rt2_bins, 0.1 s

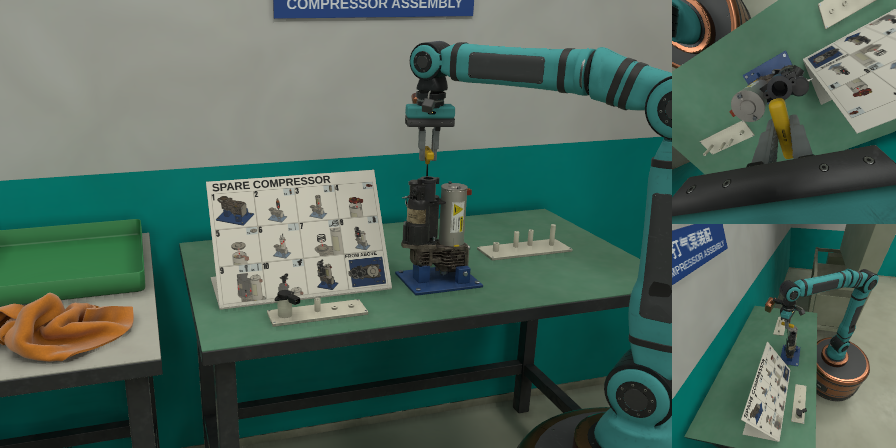R 565 243 1059, 0 1 -100, 41 91 1, 17. Camera -814 1163 1444, 85 -42 -32, -44 -90 0

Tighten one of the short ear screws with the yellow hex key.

0 128 128 128 128 128 86 255
